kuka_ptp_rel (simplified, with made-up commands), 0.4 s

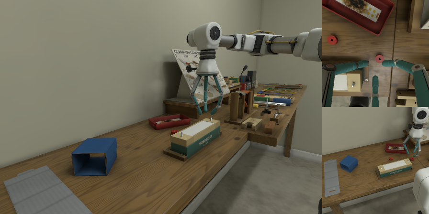R joints 105 43 -91 114 -81 93 8, 430 -101 74, 0 0 -100, -46 -89 0, 38, tips 0 -26 200, 22 12 199, -22 13 199. Torso joints 289. Camera 90 526 256, 67 -71 -22, -73 -68 -3

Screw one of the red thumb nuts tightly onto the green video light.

PTP_REL {A1 -2.28, A2 1.22, A3 -0.52, A4 0.57, A5 -2.69, A6 -1.60, A7 -8.58}
GRIP(40.1)
